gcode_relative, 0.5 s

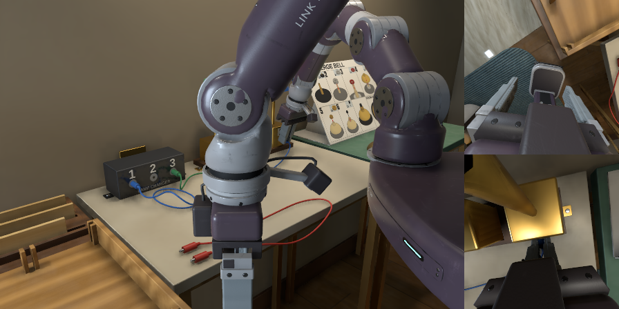R 226 -744 45, 20 -24 -95, -76 -64 0, 12. L 394 121 137, 0 0 -100, 0 -100 0, 94. Base. Camera 396 483 434, 1 -94 -34, -100 0 -1

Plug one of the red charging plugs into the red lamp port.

T1 G91 G1 X-1.4 Y1.8 Z2.7 A0.0 B0.0 C0.3 S31.5
T2 G91 G1 X-0.2 Y0.4 Z0.1
M100 (base) -0.2 0.2 -0.1
